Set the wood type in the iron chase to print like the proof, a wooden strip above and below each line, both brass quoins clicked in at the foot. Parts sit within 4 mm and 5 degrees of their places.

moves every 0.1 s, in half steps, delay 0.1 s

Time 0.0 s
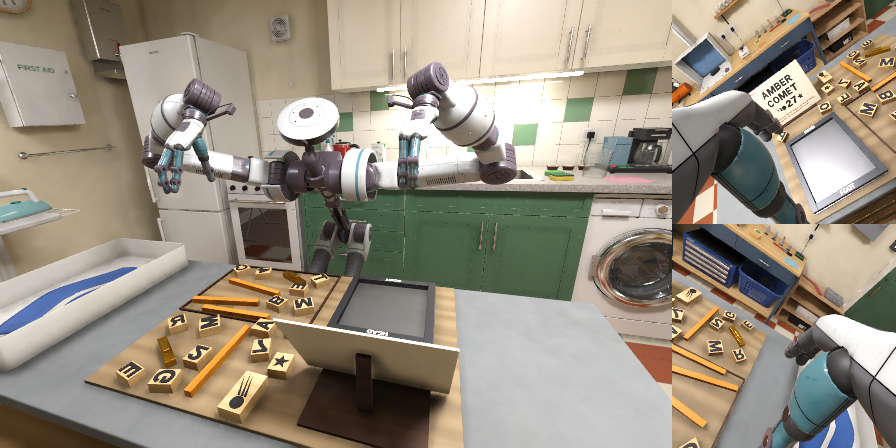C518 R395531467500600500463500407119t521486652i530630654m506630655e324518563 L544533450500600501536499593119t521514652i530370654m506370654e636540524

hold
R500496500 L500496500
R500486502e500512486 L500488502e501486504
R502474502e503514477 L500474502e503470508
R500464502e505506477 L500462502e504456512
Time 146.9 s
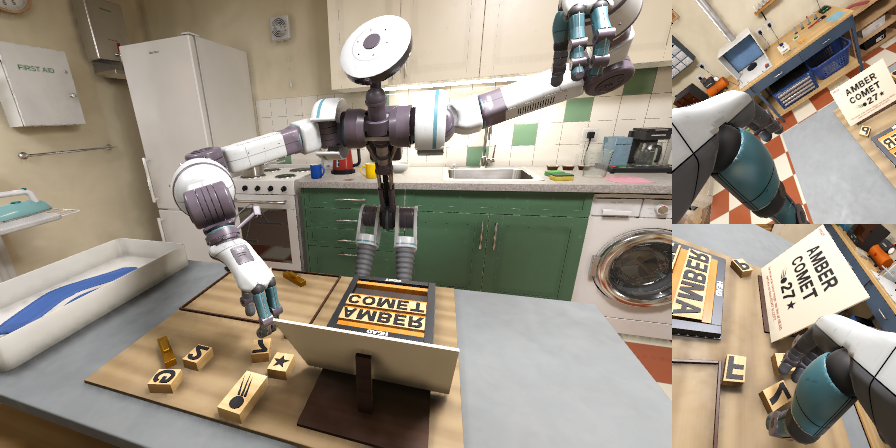C518 R451591388495600505568507427053t521522653i530595655m506594654e392527507 L608483413501600501532499595119t521514652i530370654m506370654e698471506

R491506431495474496500
R496506431495474496500
R499506429496474497500e567506431
R504508429496474497500e579500424
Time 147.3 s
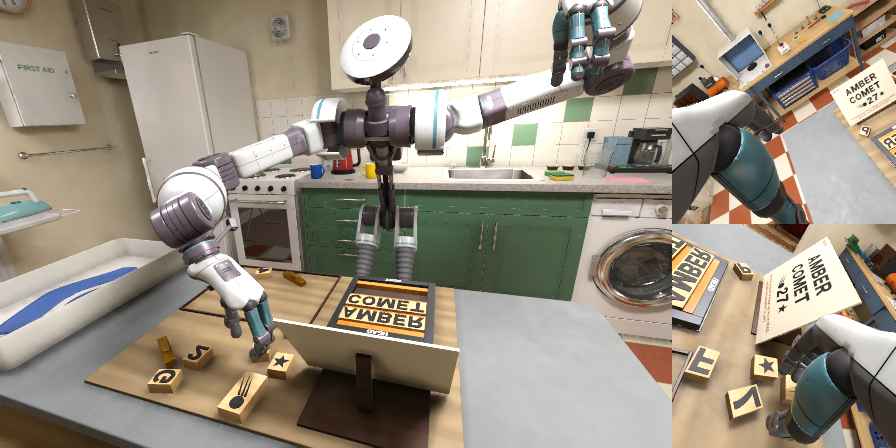C518 R450592373498600502581503441053t521522653i530595655m506594654e402531495 L608483413501600501532499595119t521514652i530370654m506370654e698471506

R503508432496474497500
R504508442496474497500
R503512457498476497500
R502516471497480499500
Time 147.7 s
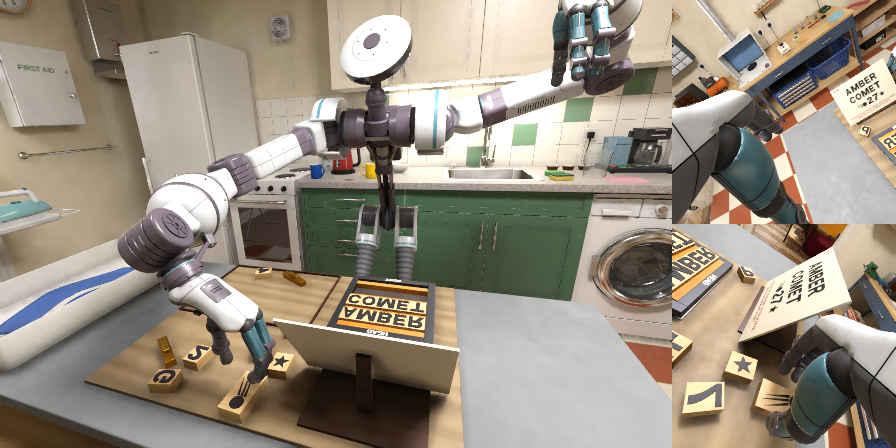C518 R451594360501600500590499457053t521522653i530595655m506595654e420532480 L608483413501600501532499595119t521514652i530370654m506370654e698470506

R500516484497486499500
R499512494
R497504499501498502500
hold
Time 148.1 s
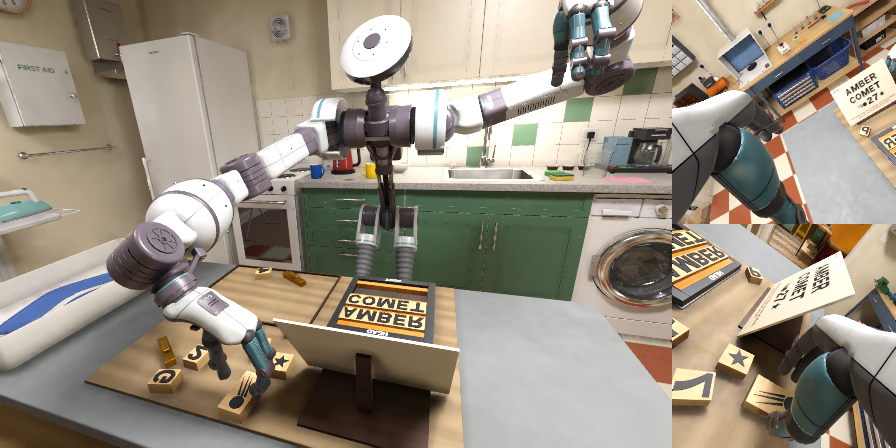C518 R451596357503600499594497465053t521522653i530595655m506595654e432532472 L608483413501600501532499595119t521514652i530370654m506370654e698471506

hold
R502508499500500500500
R503518498
R503526498
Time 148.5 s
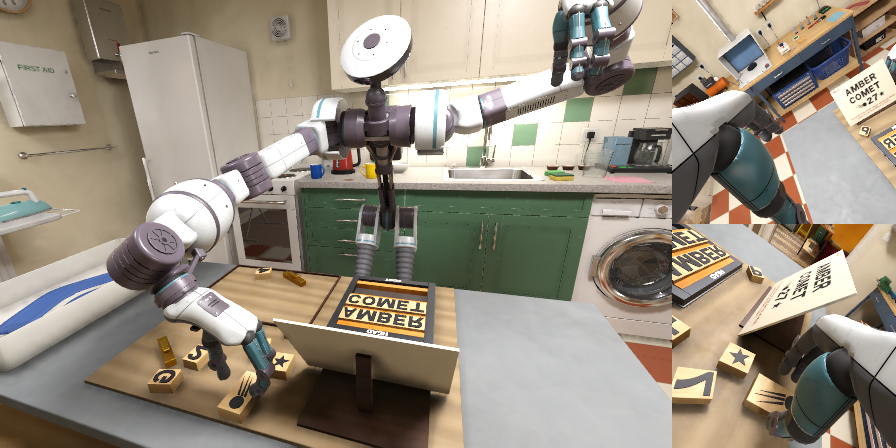C518 R451598357502600500594498466053t521522653i530595655m506595654e433532472 L608483413500600501532499595119t521514652i530370654m506370654e698471506

R499526498t501502500i500498500m500499500
R500520500t501505500i500495500m500496500
R500512500
R500506500t500504500i500495500m500496500
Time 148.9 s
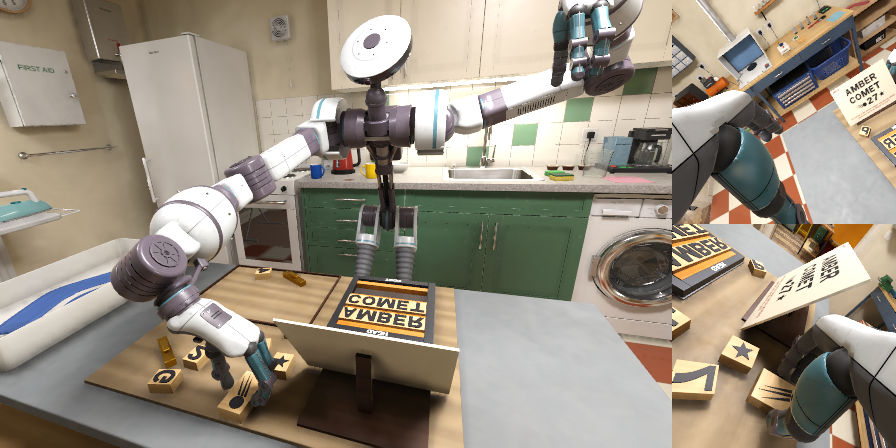C518 R451602357502600500594498466045t522525653i530591655m506591654e435534471 L608483413501600501532499595119t521514652i530370654m506370654e698471506

R500502500t500503500i500495500m500496500
Rt500498500i499500500m500496500
Rt500501500i500498499m500501500
Rt500509499i500494499m500499500
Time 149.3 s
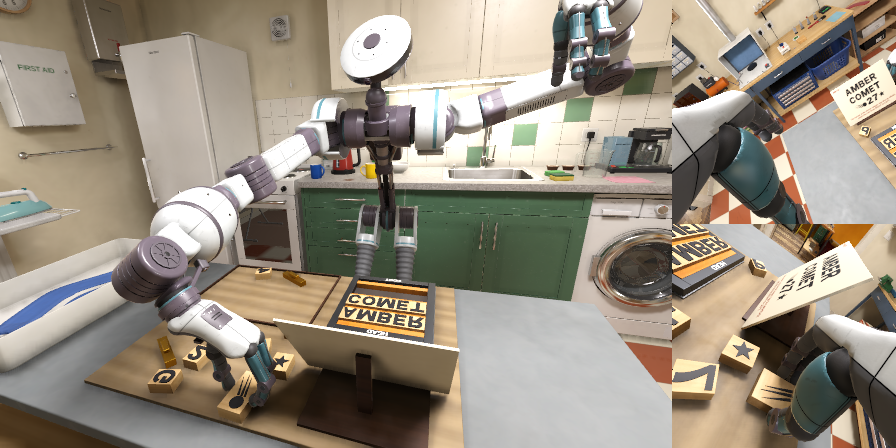C518 R451602357502600500594498466044t522525653i530589655m506588654e436534471 L608483413500600501532499595119t521514652i530370654m506370654e698471506

Rt501516497i500490498m500498499
Rt501517497i499489498m500495499
R500492500t502517497i499488498m500494499
R500482500
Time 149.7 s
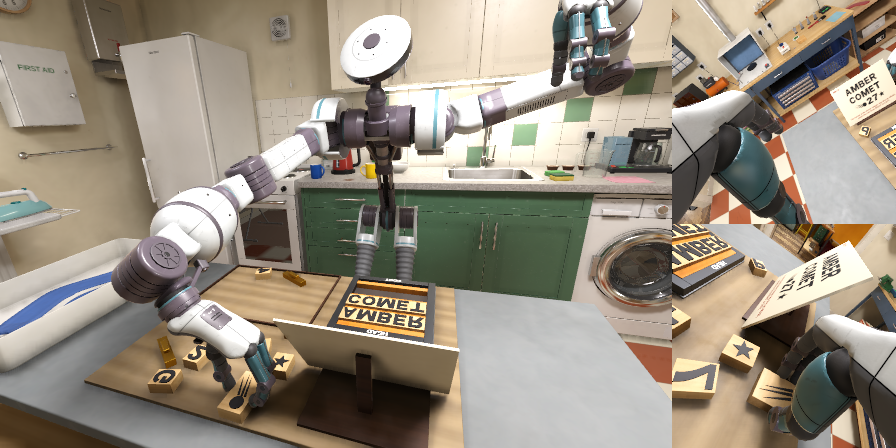C518 R451602357502600500594498466040t521528653i530588654m506589654e435534471 L608483413500600501532499595119t521514652i530370654m506370654e698471506

R500466500
R501456502i500488497
R497462506499492498500
R494476515499484498500
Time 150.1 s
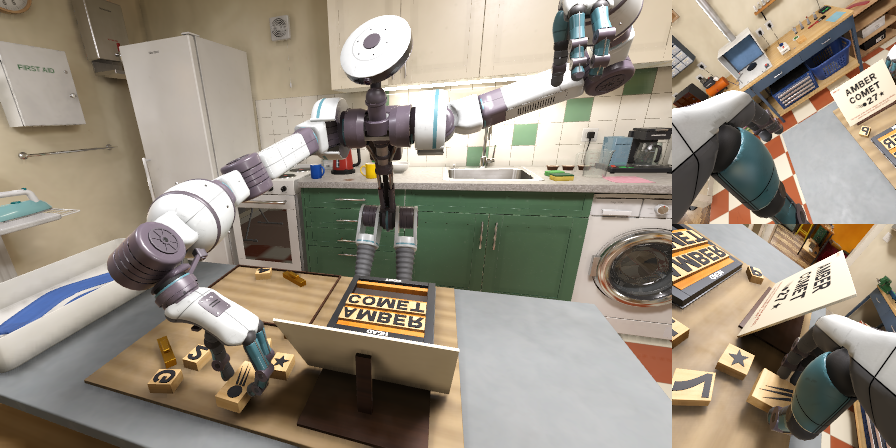C518 R451595357502600500594498466040t521527653i530587655m506588654e433532472 L608483413500600501532499595119t521514652i530370654m506370654e698471506

R493488532502476499500e484492509
R487492551502472499500e460498523
R484494569500470500500e438506537
R482494579500468500500
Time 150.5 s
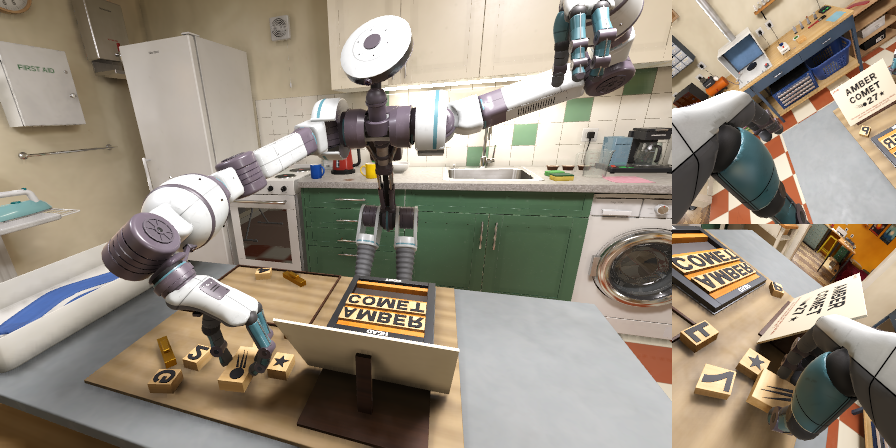C518 R449593365503600500599497483040t521527653i530587655m506588654e428530474 L609483412500600501532499595119t521514652i530370654m506370654e698471506

R484494582502468499500
R488496580502468499500
R496496578502468499500
R502498577502468499500e456504536
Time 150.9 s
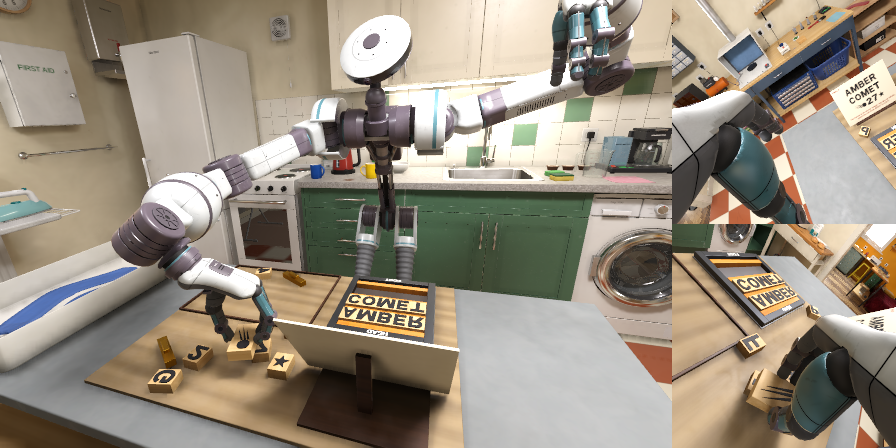C518 R446592381502600499600498506040t521527653i530587655m506588654e415533484 L608483413500600501532499595119t521514652i530370654m506370654e698471506

R509498573502468499500
R515496572502468499500
R523498570504468500500
R531498567504468500500e481502520
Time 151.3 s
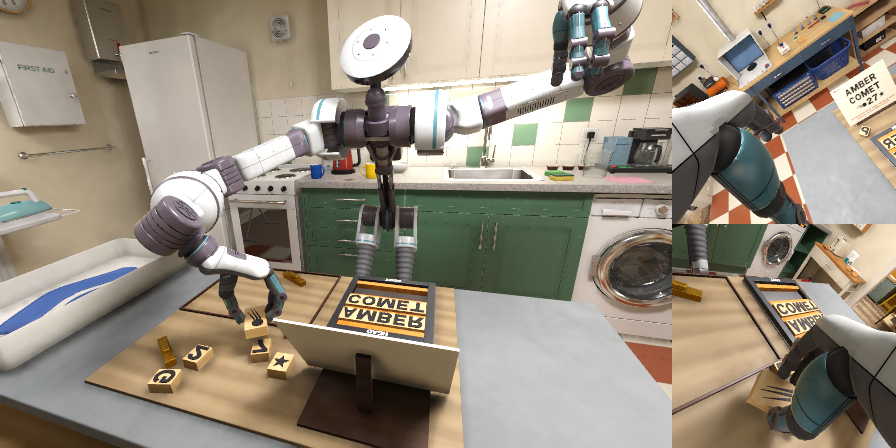C518 R449591398502600500595498531040t521527653i530587655m506588654e405535493 L608483413500600501532499595119t521514652i530370654m506370654e698471506

R541500564502468499500e486502515
R549500562502468499500e491504512
R556500558502468499500e498508505
R565502558503468501500e503510498
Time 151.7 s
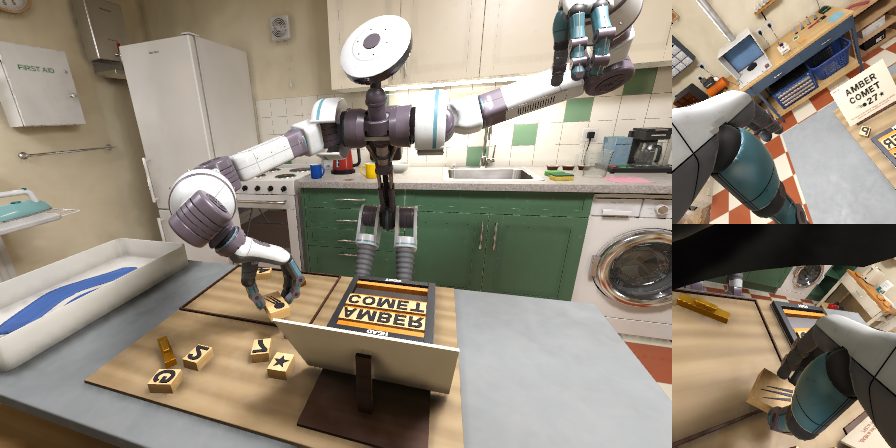C518 R459591411502600501585498552040t521527653i530587655m506588654e403535496 L608483413500600501532499595119t521514652i530370654m506370654e698471506

R575502552502468499500e511510491
R583502550502468499500e517508486
R591502548502468499500e524508477
R595504547502468499500
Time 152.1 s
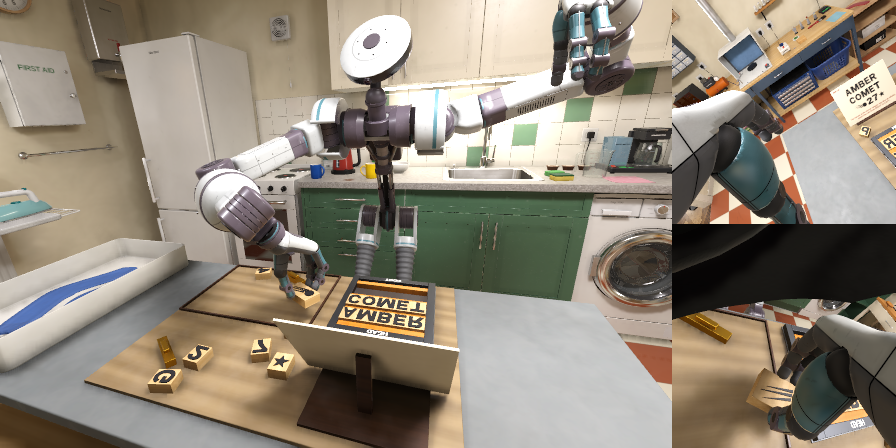C518 R475591422501600502571498570040t521527653i530587655m506588654e405537494 L608483413501600501532499595119t521514652i530370654m506370654e698471506

R601504544502468499500
R604502542502468499500
R609504542502468499500e554510458
R607504539502468499500e558506456
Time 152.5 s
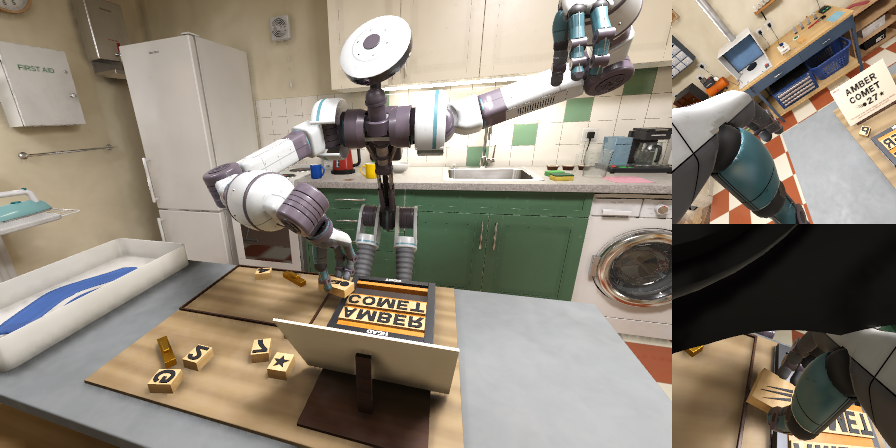C518 R497592431501600502553498585040t521527653i530587655m506588654e414540487 L608483413501600501532499595119t521514652i530370654m506370654e698471506

R588506531500468500500
R568508524500470500500
R545508514502476499500e537496472
R525510509502484499500e523488480
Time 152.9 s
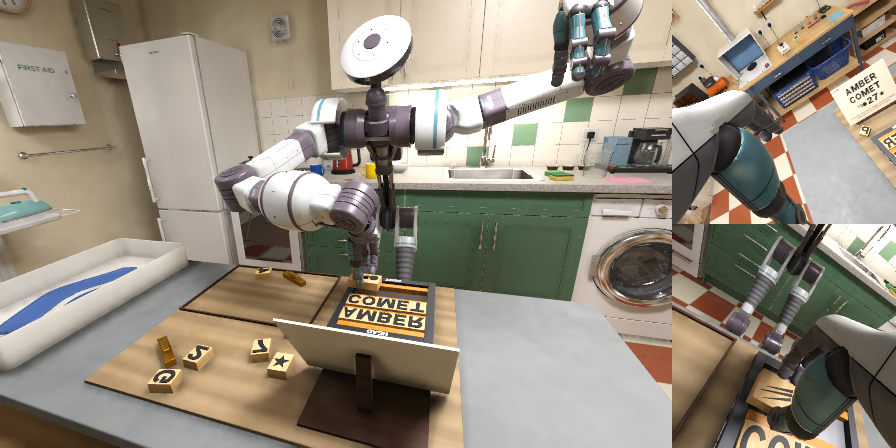C518 R512594436500600503534497594040t521527653i530587655m506588654e425541479 L609483413501600501532499595119t521514652i530370654m506370654e698471506

R509506504500492500500e510488490
R503502501
R500500500
hold
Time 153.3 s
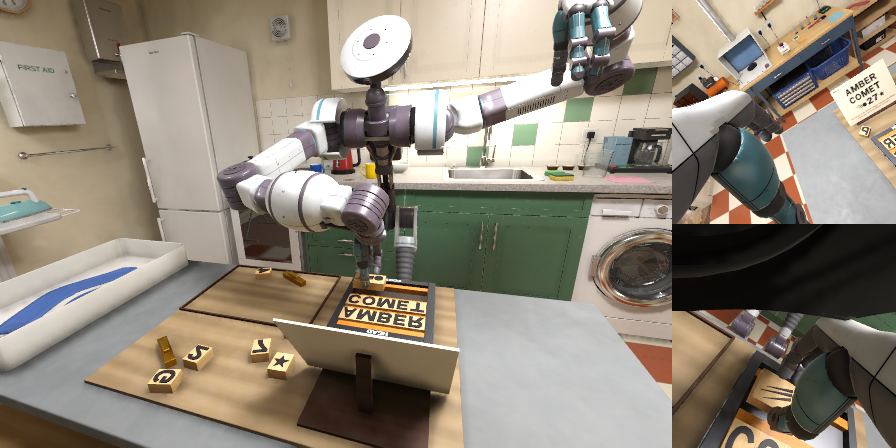C518 R513595436499600503531497595040t521527653i530587655m506588654e426539478 L608483413501600501532499595119t521514652i530370654m506370654e698471506

hold
R501502502497502499500
R501506502496502500500
R499518503
R501526502t502513498i500492499m500496499
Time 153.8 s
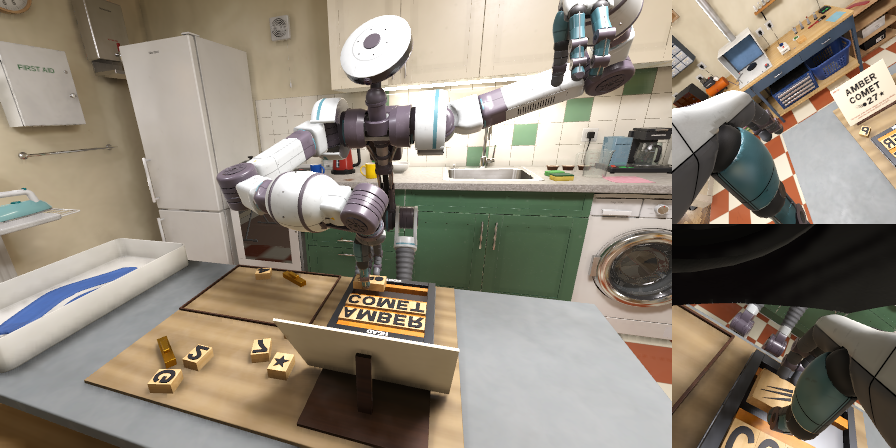C518 R513596437500600501531499595040t521527653i530587655m506588654e426539478 L608483413500600501532499595119t521514652i530370654m506370654e698471506

R499526503t501504500i500497500m500499500
R497516502t500499500i500501500m500501500
R495510503
Rm500501500
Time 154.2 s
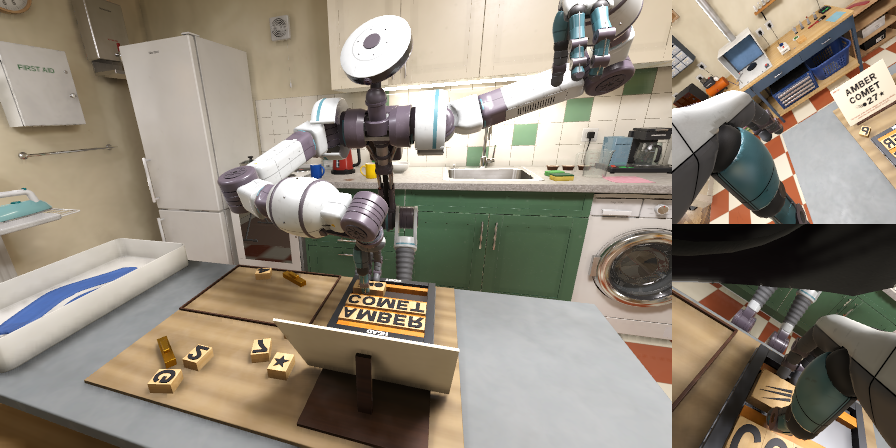C518 R513600437499600501531499595043t522525653i530588655m506589655e425542479 L608483412500600501532499595119t521514652i530370654m506370654e698471506

Rt500500499i500501500m500501500
Rt500497500i500503500m500503500
Rt500496500i500504500m500504500
Ri500504500
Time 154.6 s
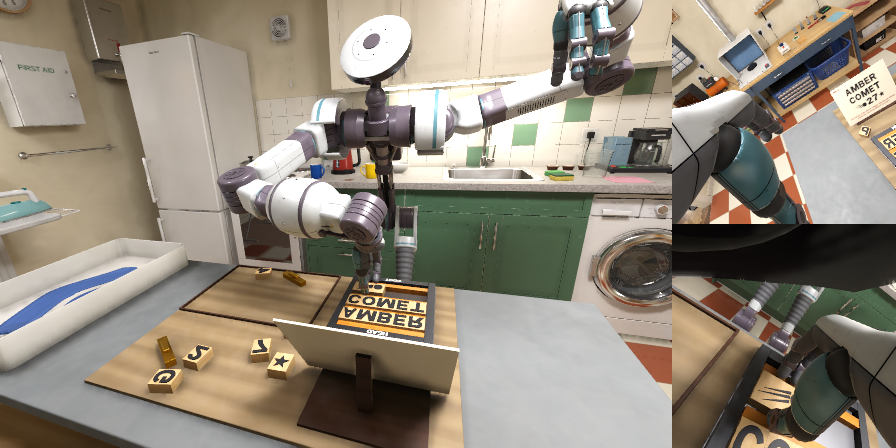C518 R513601437499600501531499595046t521524653i530590655m506591655e425542480 L608483413500600501532499595119t521514652i530370654m506370654e698471506

Ri500502500
R500496500
R500490500t500498500
R500482500t500499500
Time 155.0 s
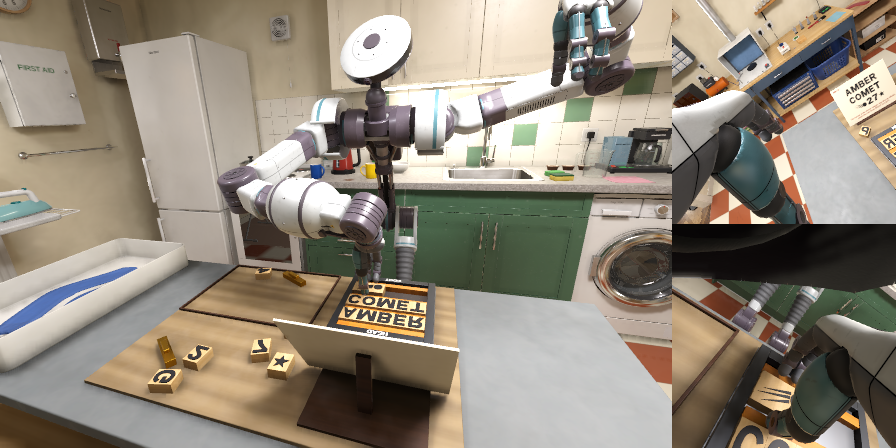C518 R513600437499600501532499595051t521522653i530593655m506593655e425542480 L608483413500600501532499595119t521514652i530370654m506370654e698471506

R499476498500504500500i500501500m500501500
R493472495500520500500e479486507
R482474489500538500500i500501500m500501500e463488521
R461480476500558500500i500501500e444492539
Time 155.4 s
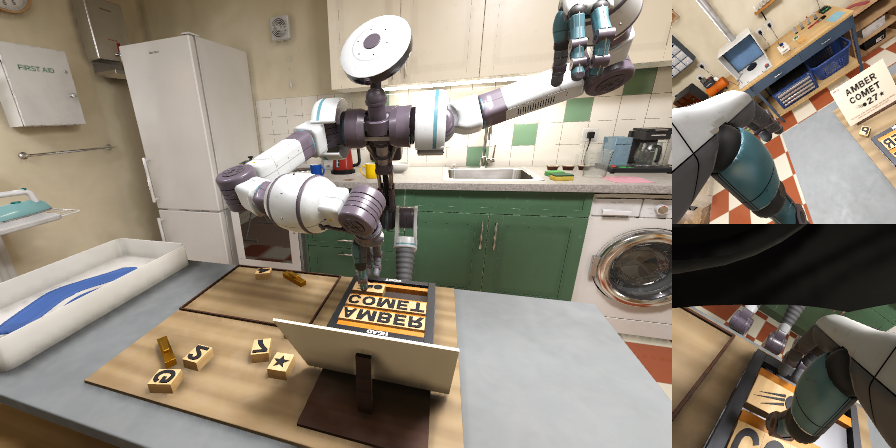C518 R513596437499600501537499593052t521521653i530594655m506594655e424540480 L609483413500600501532499595119t521514652i530370654m506370654e698471506

R441486464500572500500e431496553
R422490452499578498500e423498564
R412490446499580498500e424496568
R406492443499580498500e429494570
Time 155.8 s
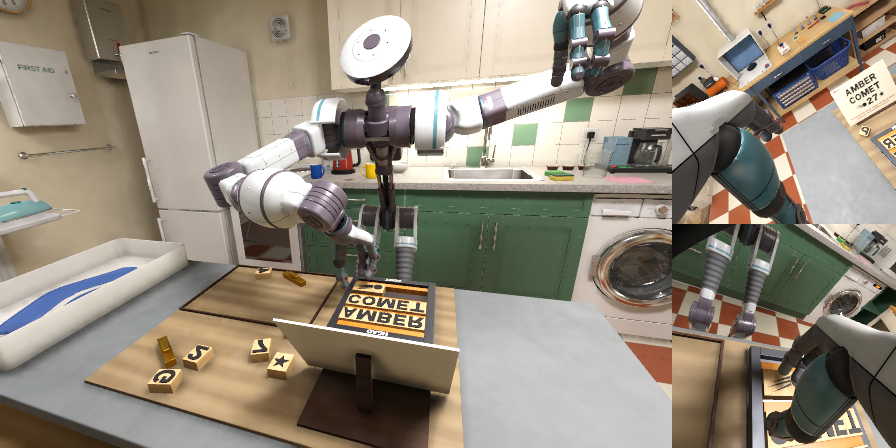C518 R502593430499600501575500566053t521521653i530595655m506594655e411539489 L608483413500600501532499595119t521514652i530370654m506370654e698471506

R406496443499580498500e434496571
R406496443497580499500e440492568
R406498443498580501500e445490565
R406498443497580499500e450488562
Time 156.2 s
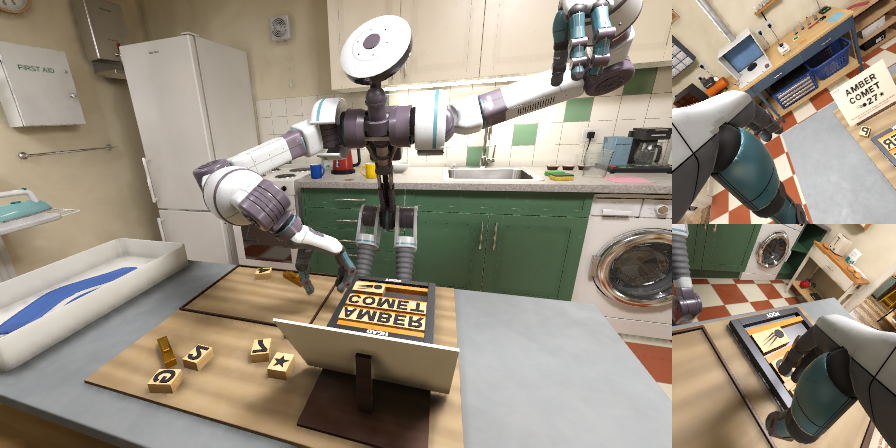C518 R483591419500600501599500515053t521521653i530595655m506594655e397537503 L608483413500600501532499595119t521514652i530370654m506370654e698471506

R406498443497580499500e455486559
R405500445497580499500e461486554
R407500444496580500500e467484548
R406502443496580500500e472484541
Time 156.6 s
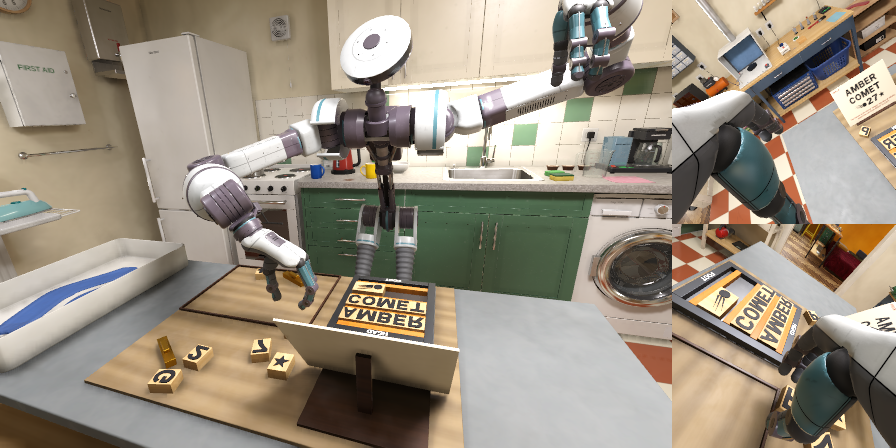C518 R463591407501600501591500459053t521521653i530595655m506595655e389534514 L608483413500600501532499595119t521514652i530370654m506370654e698471506

R406504443496580500500e478482531
R407508444498580501500
R409506444498580501500
R411506444497580502500
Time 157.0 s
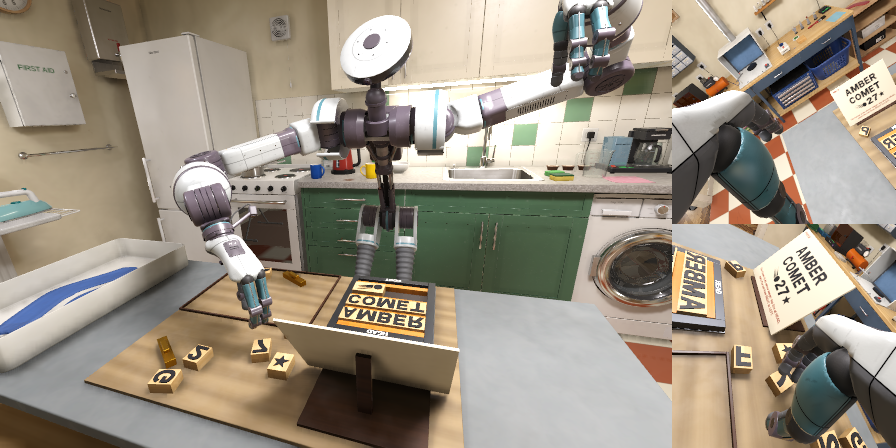C518 R442591394501600500548499412053t521521653i530595655m506595655e384531520 L608483413500600501532499595119t521514652i530370654m506370654e698471506

R413508448497580502500
R427510456497578502500
R445514464497576502500e513510479
R466518476497562504500e515510478
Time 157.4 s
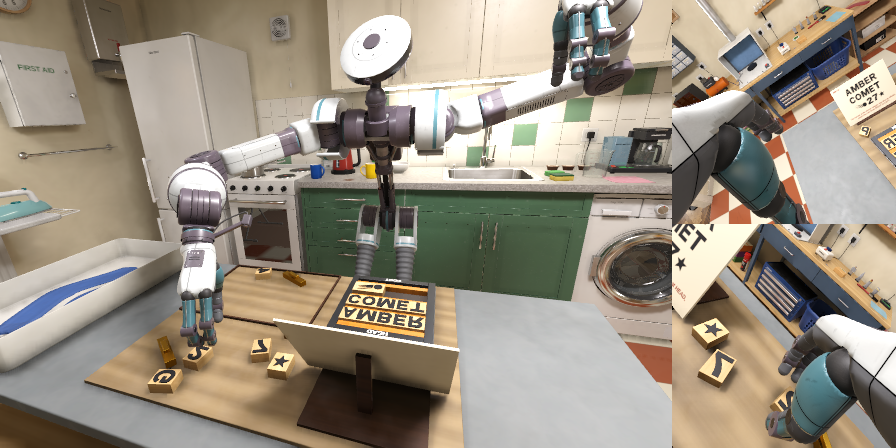C518 R425593384501600498493498400053t521521653i530595655m506595655e386532518 L608483413501600501532499595119t521514652i530370654m506370654e698471506

R479520487497544504500
R492514493497524504500
R497508499
R500502500
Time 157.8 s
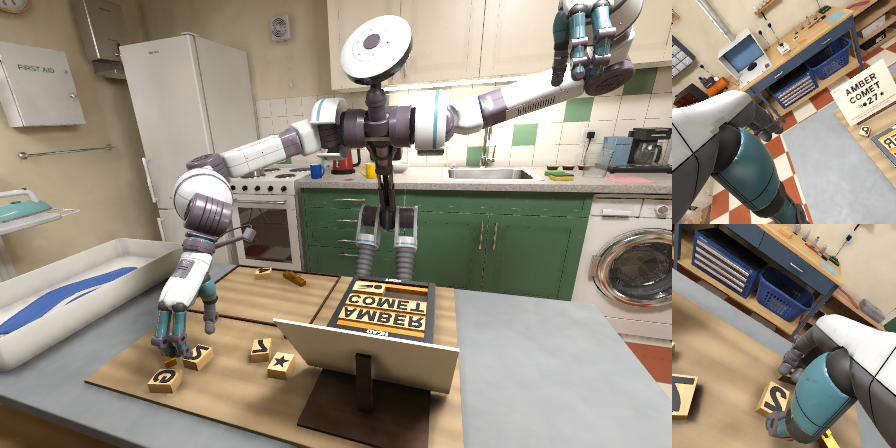C518 R421596381499600497466497406053t521521653i530595655m506595655e388534515 L608483413501600501532499595119t521514652i530370654m506370654e698471506

hold
hold
hold
hold
R501502502
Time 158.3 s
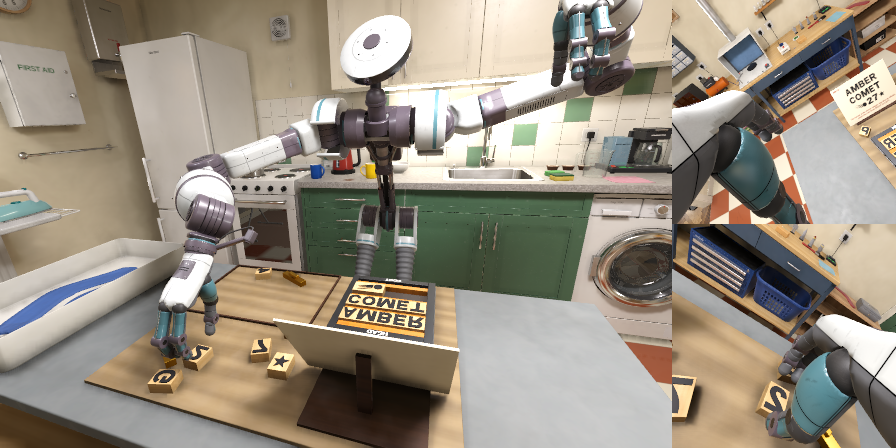C518 R421596381499600497466496406053t521521653i530595655m506595655e388534515 L608483413500600501532499595119t521514652i530370654m506370654e698471506

hold
hold
hold
R499510498502500499500
R497520499
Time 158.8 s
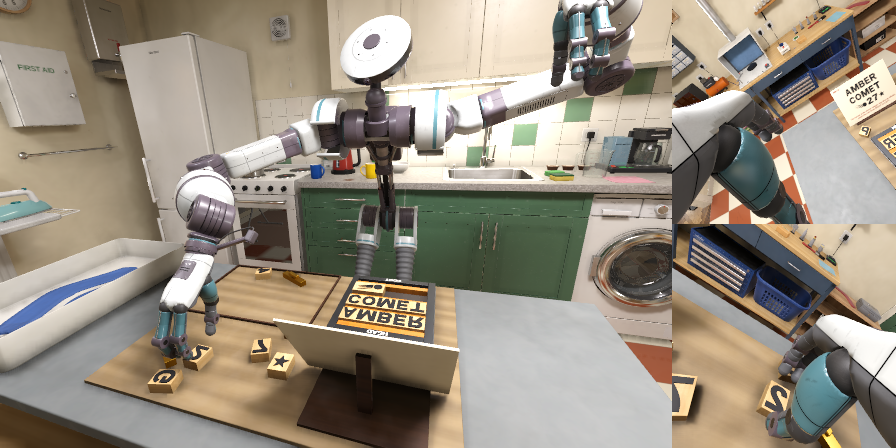C518 R421596381499600497467496406053t521521653i530595655m506595655e388534515 L608483413500600501532499595119t521514652i530370654m506370654e698471506

R497526499501500497500
R500524500t500502500i500498500m500498500
R500518500t500505500i500494500m500495500
R502514499m500495500
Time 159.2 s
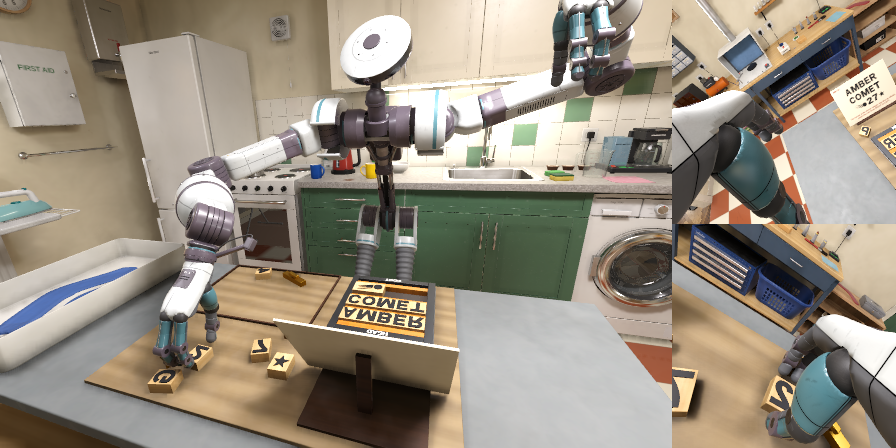C518 R421602381500600497466498406049t521523653i530592655m506592655e389537515 L608483413501600501532499595119t521514652i530370654m506370654e698471506

Rt500504500i500494500m500495500
Rt500504500i500496500m500495500
Rt500502500m500499500
Rt501509499i500494499m500498499
Rt501516497i500490497m500496498
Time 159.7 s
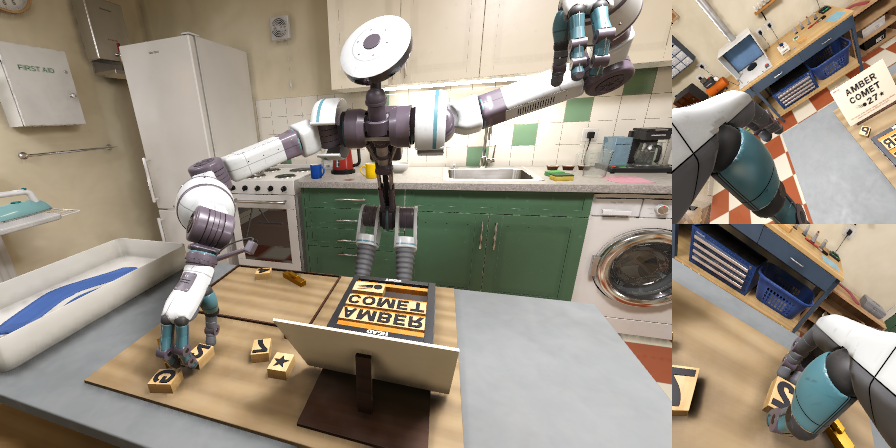C518 R421603381500600497466497406042t521525653i530588655m506588655e389537515 L608483413500600501532499595119t521514652i530370654m506370654e698471506

Rt501517496i500490497m500495498
Rt501518496i500488497m500493498
R500492500
R500482500
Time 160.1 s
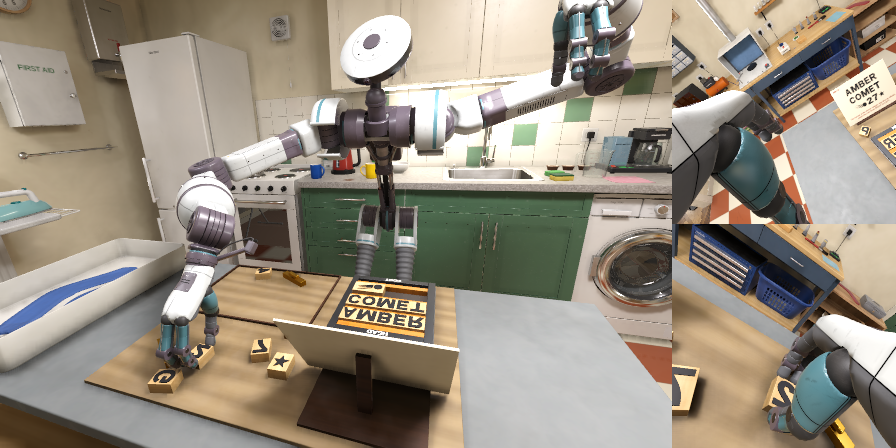C518 R421603381500600497466498406040t521527653i530587654m506588654e389537515 L608483413500600501532499595119t521514652i530370654m506370654e698471506

R500466500e495480498
R501456502
R506460503
R517476509
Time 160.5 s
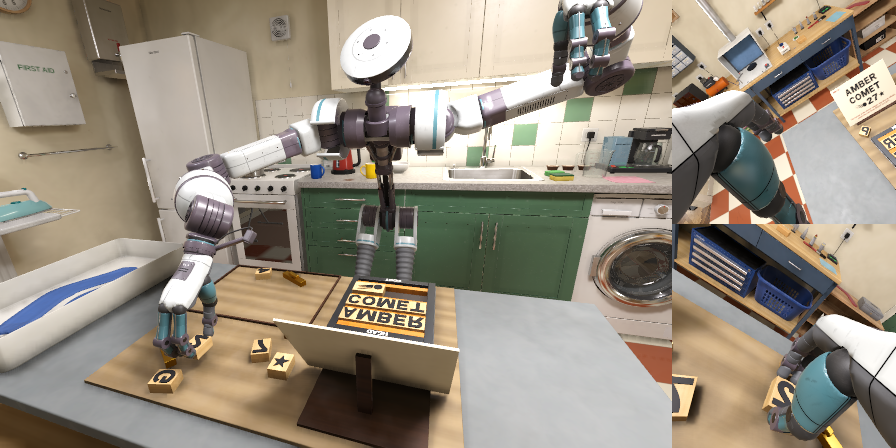C518 R421595381500600497466497406040t521527653i530587654m506588654e388534515 L608483413500600501532499595119t521514652i530370654m506370654e698471506

R540490519
R561492527
R582494539e502502499
R591492543e504500495
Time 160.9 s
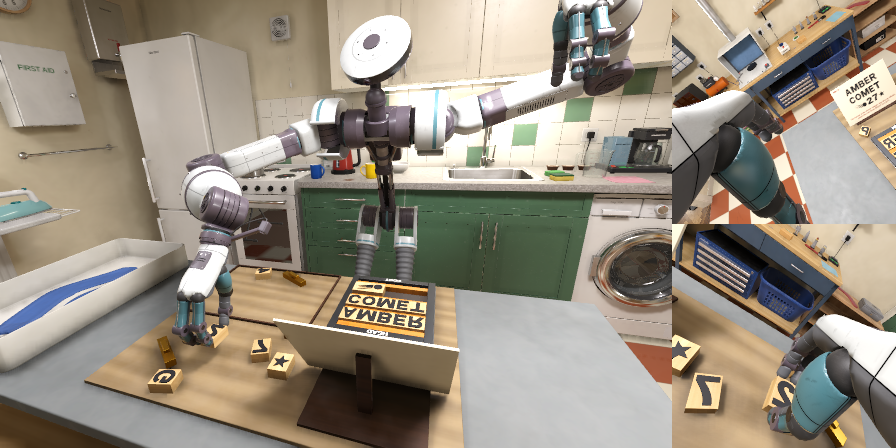C518 R433593387500600497466497406040t521527653i530587654m506588654e388534516 L608483413501600501532499595119t521514652i530370654m506370654e698471506

R599492545e507504492
R600496547501498502500e511510487
R599498545e514512483
R598496544e517512477
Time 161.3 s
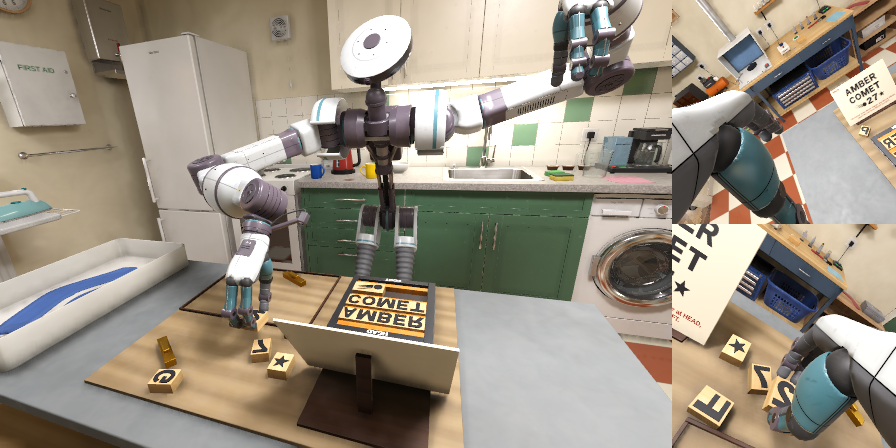C518 R451592396499600497467496406040t521527653i530587654m506588654e389535515 L608483413500600501532499595119t521514652i530370654m506370654e698471506

R598498544e519512473
R598498544e525514470
R599498545e528514468
R599500545e532516464
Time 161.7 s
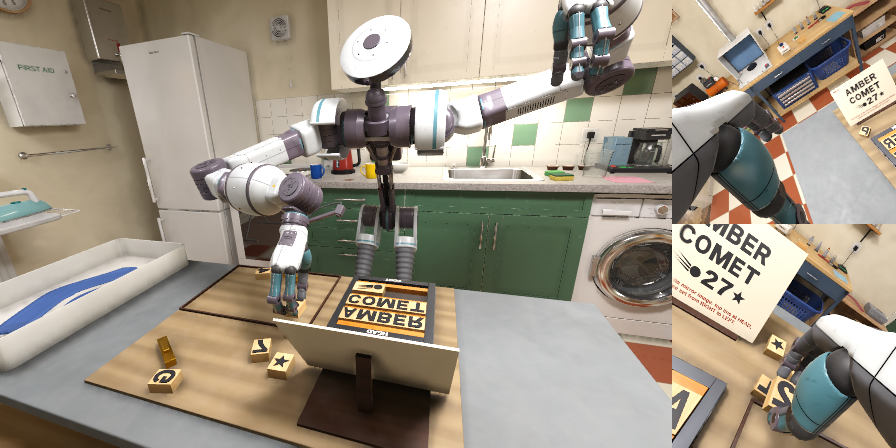C518 R471591405499600496467496406040t521527653i530587654m506588654e393538509 L608483413501600501532499595119t521514652i530370654m506370654e698471506

R599502545502498499500e536518462
R599502545e541520459
R599502545e546520456
R599504545e551522453
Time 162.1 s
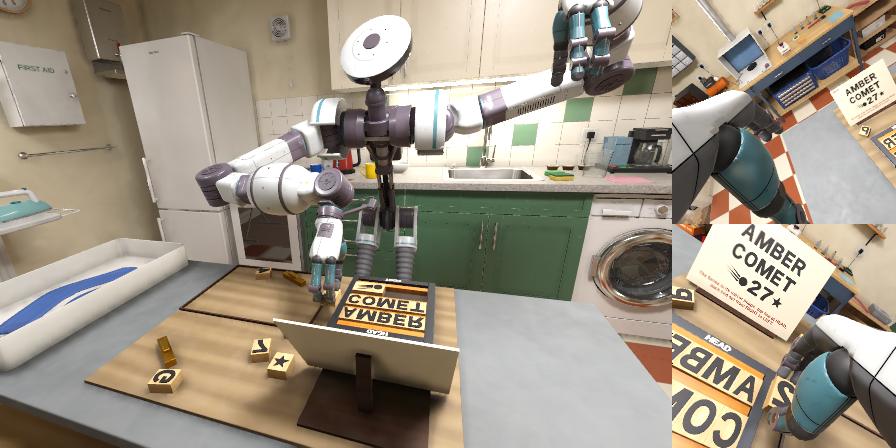C518 R492591414499600496468496405040t521527653i530587654m506588654e400541502 L608483413501600501532499595119t521514652i530370654m506370654e698471506

R598504544501498502500e556522453
R596504545e560524452
R596504545e565524452
R592506542500500500500e567526456
